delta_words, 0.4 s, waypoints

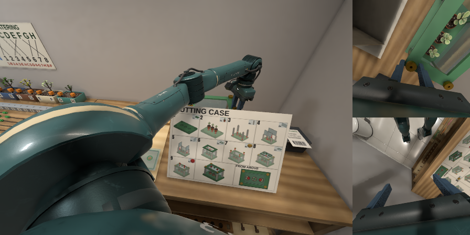R 315 159 -4, 0 100 0, -61 0 80, 110. L 291 370 539, 0 100 0, -18 0 98, 35. Base. Head 53 38. Camera 542, 0 62 78, 100 0 0

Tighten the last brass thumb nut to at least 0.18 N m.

R right 0 L right 1 cw 1 close 35 B500500500
